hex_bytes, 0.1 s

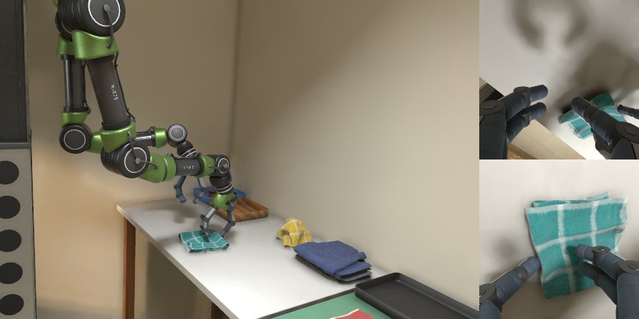R -50 540 1387, -23 97 -12, -86 -26 -44, 42, tips 0 -31 145, 12 27 146, -12 29 146. L -153 465 1505, -4 99 -17, 98 0 -20, 28, tips 0 23 145, 12 -22 146, -12 -22 146. Base. Camera 1376, 1 20 98, 100 -6 0

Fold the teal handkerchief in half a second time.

8018067F6800800800A48800800800800800800800800800800800800800800800C7D800800800800800800800800800800800800
